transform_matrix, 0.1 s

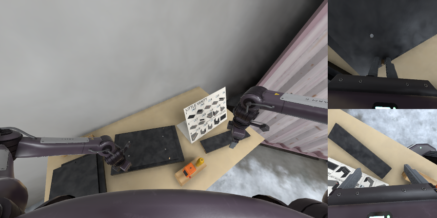R 403 -384 1003, -8 -16 -98, -90 44 0, 110. L 295 238 817, -1 0 -100, -49 -87 0, 17. Base. Head 0 50. Camera 134 0 1570, 64 0 -77, 0 -100 0
right matrix: -0.435 -0.897 -0.079 0.403 -0.882 0.442 -0.162 -0.384 0.180 -0.001 -0.984 1.003; gripper: 0.110
left matrix: 0.871 -0.492 -0.007 0.295 -0.492 -0.871 0.002 0.238 -0.007 0.002 -1.000 0.817; gripper: 0.017
base: 0.000 0.000 0.000
head: -0.001 0.871

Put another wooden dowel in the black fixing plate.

right matrix: -0.436 -0.897 -0.078 0.402 -0.882 0.442 -0.162 -0.384 0.180 -0.002 -0.984 1.004
left matrix: 0.871 -0.492 -0.005 0.294 -0.492 -0.871 0.002 0.238 -0.005 0.000 -1.000 0.819
